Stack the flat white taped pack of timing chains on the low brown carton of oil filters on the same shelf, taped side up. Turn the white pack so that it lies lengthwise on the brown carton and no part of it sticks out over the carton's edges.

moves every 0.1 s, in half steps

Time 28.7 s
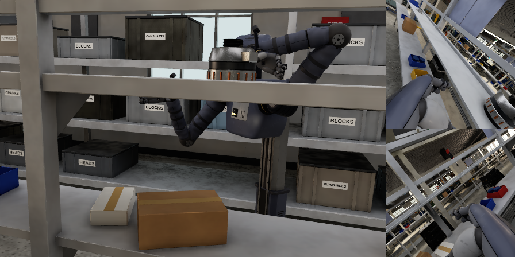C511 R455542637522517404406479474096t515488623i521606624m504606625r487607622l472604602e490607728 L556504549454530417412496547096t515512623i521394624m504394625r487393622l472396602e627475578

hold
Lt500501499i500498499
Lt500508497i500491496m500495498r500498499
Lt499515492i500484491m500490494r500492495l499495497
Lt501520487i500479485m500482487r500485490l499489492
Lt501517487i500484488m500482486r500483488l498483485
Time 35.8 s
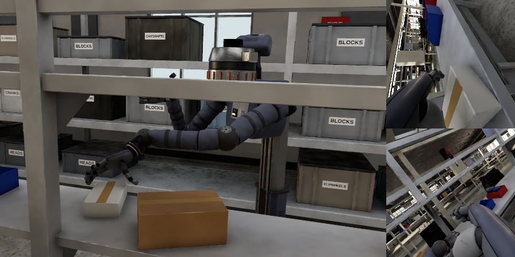C511 R455542637522517404406479474096t515488623i521606624m504606625r487607622l472604602e490607728 L428613541504571429600500506096t515536606i521371607m504369608r487369604l470377586e529572567

L501530482e499502503
L502520488
L502512495
hold
hold
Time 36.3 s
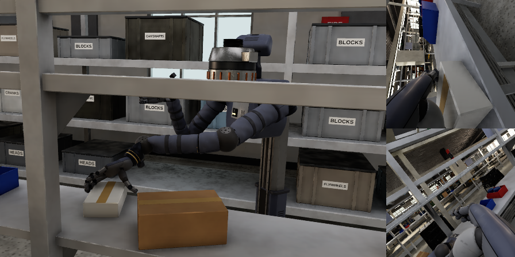C511 R455542637522517404406479474096t515488623i521606624m504606625r487607622l472604602e490607728 L428618538504571429600501506096t515536606i521370607m504369608r487369604l470377586e529573568

hold
Lt500495505m500506505r500505505l502505506
hold
Lm500506504r500506505l502505505
Lt500497502m500505504r500506505l500505505
Lt500498502m500505504r500506504l500505505
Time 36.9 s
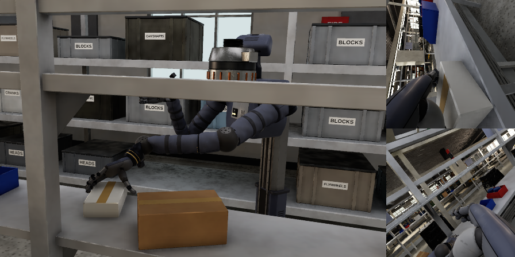C511 R455542637522517404406479474096t515488623i521606624m504606625r487607622l472604602e490607728 L428618538504571429600501506096t515531612i521370607m504378615r487377612l472386595e529573567

Lt500497502m500505504r500506504l500505504
Lt500497502m500505504r500506504l500505504
Lt500497502m500505503r500505503l500508506
Lm500505503r500505503l500507505
Lt500498501m500501500r500505503l500505503
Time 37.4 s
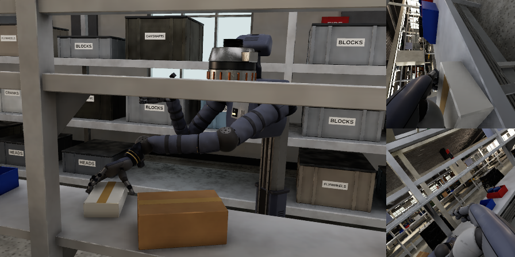C511 R455542637522517404406479474096t515488623i521606624m504606625r487607622l472604602e490607728 L428618538504571429600501506096t515526615i521370607m504384620r487385617l472397603e529573567

Lt500497502r500499500
Lt500496503r500499499l500504502
Lt500495503l500504502
Lt500495503l500505502
Lt500496502l500505502
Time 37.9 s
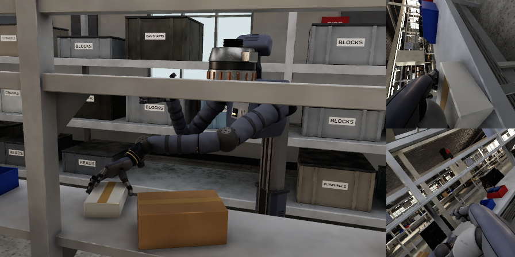C511 R455542637522517404406479474096t515488623i521606624m504606625r487607622l472604602e490607728 L428618538504571429600501506096t515520619i521370607m504384619r487384616l473406608e529573567

Lt500500499r500498499l500496498
Lt500492502i500504503m500503501l499477486
Lt501482505i500508506m500506502r500499499
Lt501475506i500511506m500508502r500501500
Lt501480504m500508501r500502501
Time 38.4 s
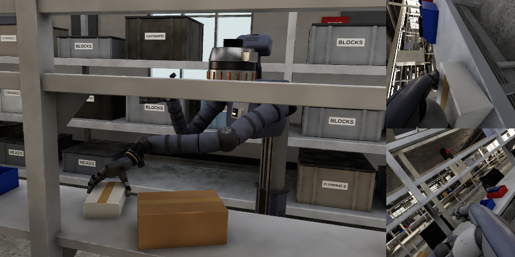C511 R455542637522517404406479474096t515488623i521606624m504606625r487607622l472604602e490607728 L428618538504571429600501506096t514510622i521375610m504385620r487383615l472388596e529573567

Lt501483503i500509505m500511503r500502501l499499499
Lm500512503
Lm500513503r500502501
hold
hold
L499488498
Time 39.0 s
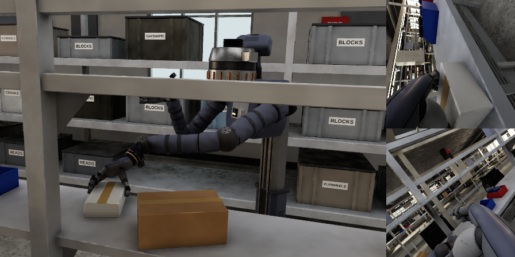C511 R455542637522517404406479474096t515488623i521606624m504606625r487607622l472604602e490607728 L428618538504571429600501506096t514507622i520378611m504386621r487385617l472389598e529573567

L501470497r500502501
L507442495
L514424492t498485502m499511502l500498499
L521424487
L523440487
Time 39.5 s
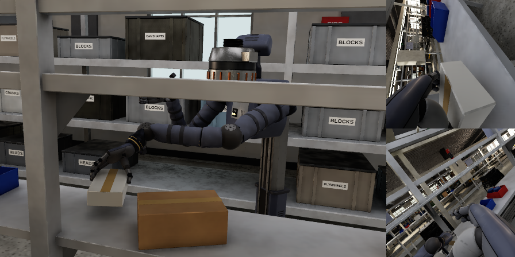C511 R455542637522517404406479474096t515488623i521606624m504606625r487607622l472604602e490607728 L430605536504571429600500506096t517506623i520380613m505387621r487387617l472388597e532569561

L516466491t496485502i501504502r500501501
hold
hold
Lt496484502i502504502m499512502l500501501
hold
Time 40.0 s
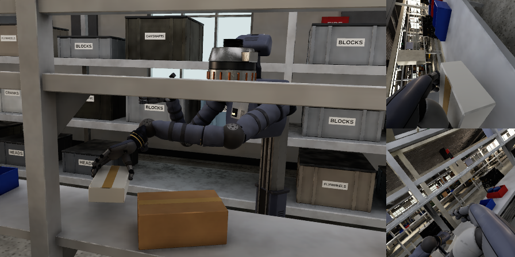C511 R455542637522517404406479474096t515488623i521606624m504606625r487607622l472604602e490607728 L432601535504571430600500506096t517506623i521380613m505387621r487388618l472388597e534568559

hold
L503494501
hold
L501494502t495484502i501503502m499513503
hold
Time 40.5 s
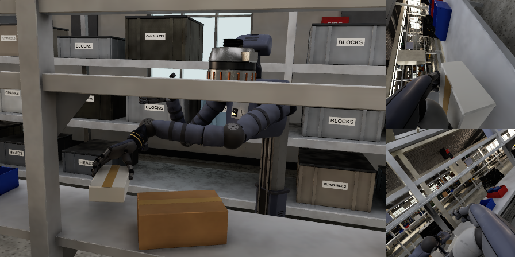C511 R455542637522517404406479474096t515488623i521606624m504606625r487607622l472604602e490607728 L432601535504571430600500506096t516506623i521380613m505387622r487388618l472389597e534568559

hold
hold
L506482500498508501500
L513466495497516499500
L526454485497524499500t498483502m498514502r500501500e543482452
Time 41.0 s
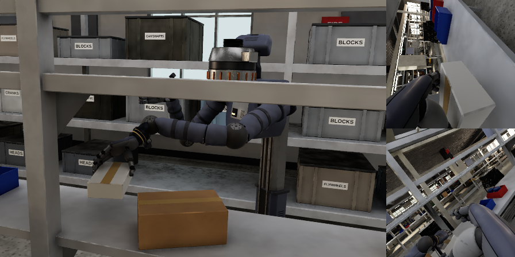C511 R455542637522517404406479474096t515488623i521606624m504606625r487607622l472604602e490607728 L433596534499570429600500498096t515506623i522380613m506387622r487388618l472389597e536567556

L538450476498530501500
L551454466498534501500
L562462460500536500500
L566470456500538500500
L566476454497538499500
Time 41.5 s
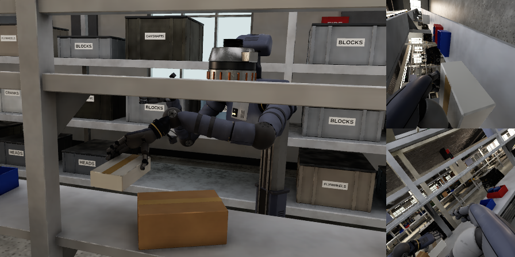C511 R455542637522517404406479474096t515488623i521606624m504606625r487607622l472604602e490607728 L447587524476569432594500466096t515506623i521380613m505387622r487389618l472389597e557563540

L567480453497538499500
L567484453500538500500
L569486453500538500500
L569490451498538501500t498484502i501503502m497515503
L568492449498536501500
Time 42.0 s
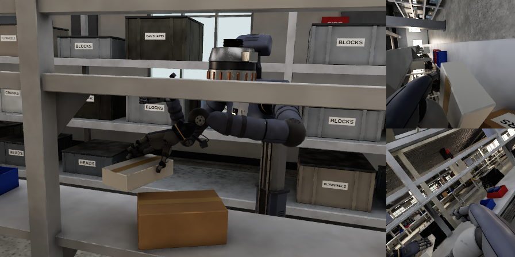C511 R455542637522517404406479474096t515488623i521606624m504606625r487607622l472604602e490607728 L464584512454569444576498435096t515506623i521379613m505387622r487389618l472389597e579558532

L568494449500536500500
L566494450500538500500
L566496450499538503500
L566498450499538503500
L567502452498538501500i502502501
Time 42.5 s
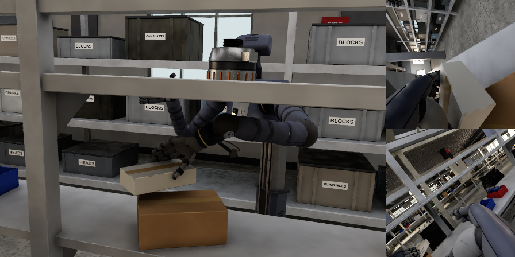C511 R455542637522517404406479474096t515488623i521606624m504606625r487607622l472604602e490607728 L481584499437568463549498413096t516506623i521380613m504388623r487389618l472389597e589558532

L566504450498536501500
L564504450500536500500
L556504458500532500500
L547506466498528501500
L535506475498522501500
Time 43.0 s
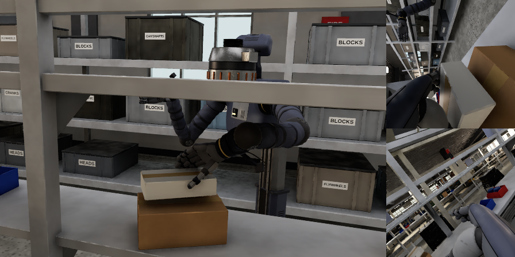C511 R455542637522517404406479474096t515488623i521606624m504606625r487607622l472604602e490607728 L496585487427567483521498402096t516506623i521379613m504388623r487389618l472389597e582556532

L526504483499514498500
L512502493501508497500
hold
hold
hold
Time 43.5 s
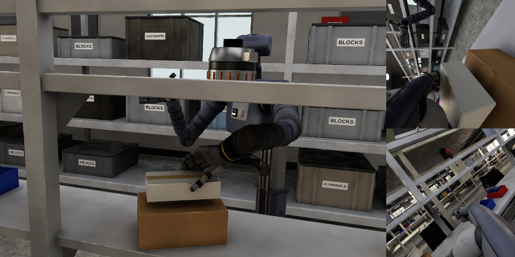C511 R455542637522517404406479474096t515488623i521606624m504606625r487607622l472604602e490607728 L498586486427567487516498401096t516506623i522379613m504388623r487389618l472389597e576554532

L503498501
L503502501
L501506502
L499508503
L501508502499500503500
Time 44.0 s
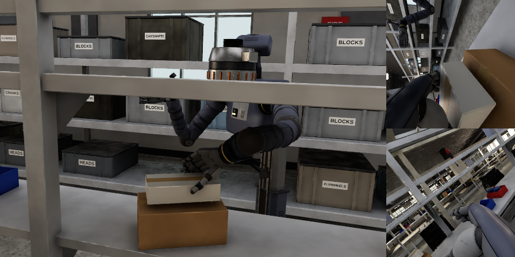C511 R455542637522517404406479474096t515488623i521606624m504606625r487607622l472604602e490607728 L498588486427567487516498401096t516506623i522379613m504388623r487389618l472389597e576555532

L501508502
L503508501
L501508502
L501508502t497483502m498516502l500501501
L501506502
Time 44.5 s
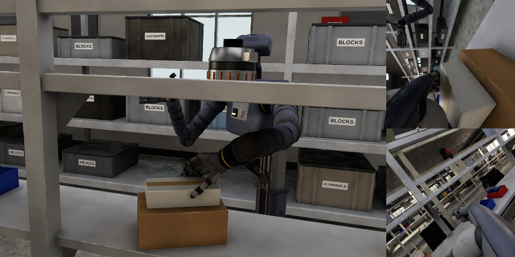C511 R455542637522517404406479474096t515488623i521606624m504606625r487607622l472604602e490607728 L498591486427567487516498401096t516506623i522379613m504388623r487389618l472389598e576556533

L501506502
hold
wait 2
L502498499t499484502i502501501m499514502
Lt500493501i501501500m499506501
L500496500498500501500t500501500i500500499m500499500
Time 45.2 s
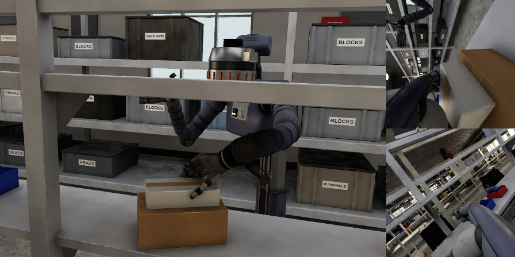C511 R455542637522517404406479474096t515488623i521606624m504606625r487607622l472604602e490607728 L498592486427567487516498401096t515506623i521379612m504387623r487389618l472390598e575556533

Lt500502499i500498499m500499499r500498499l500498499
L502494499500500500500t499503499i500497498m500498498r500496498l500497497
L504490500t499504498m500497497r500495497l500496496
L514476503t502512496i500497498m499489491r500488491l500491492e528492495
L533464506t501522489i500496498m499487489r500485489l498487487e557490492
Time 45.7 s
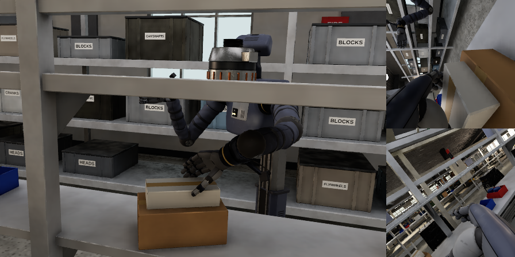C511 R455542637522517404406479474096t515488623i521606624m504606625r487607622l472604602e490607728 L499589486427567486516497401096t515513621i521376610m504381618r487382614l473387596e578555532

L565462511t501521488i500496498m500491492r500488491
L590470515t498514490i500497498m500494495r500493495l499495494
L604480518t499506494l499496496
L603490519i500499499
L584496516t501501498l499497496
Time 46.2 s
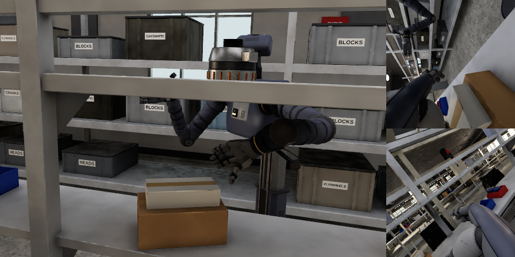C511 R456542637522517404406479474096t515488623i521606624m504606625r487607622l472604602e490607728 L519582489427567486516497401096t515535608i521371607m504370609r487370605l470377586e606553532

L560500510
L530500505
hold
hold
L500500500
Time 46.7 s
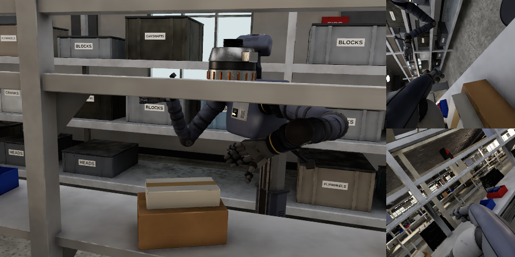C511 R455542637522517404406479474096t515488623i521606624m504606625r487607622l472604602e490607728 L530582491427567486516497401096t516536606i521371607m504370608r487369605l469375583e614551533

hold
hold
hold
hold
hold
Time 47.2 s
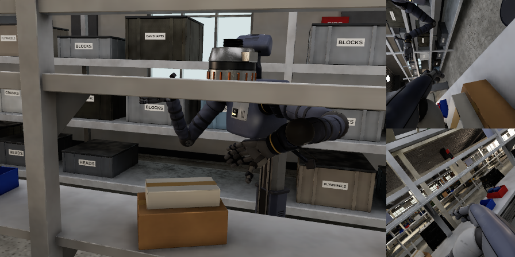C511 R455542637522517404406479474096t515488623i521606624m504606625r487607622l472604602e490607728 L530582491427567486516497401096t516536606i521371607m504370608r487369605l469375583e614551533

hold
hold
hold
hold
hold
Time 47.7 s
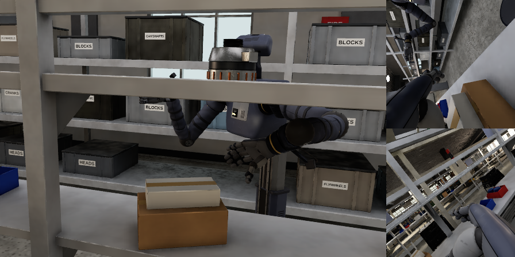C511 R455542637522517404406479474096t515488623i521606624m504606625r487607622l472604602e490607728 L530582491427567486516497401096t516536606i521371607m504370608r487369605l469375583e614551533

done
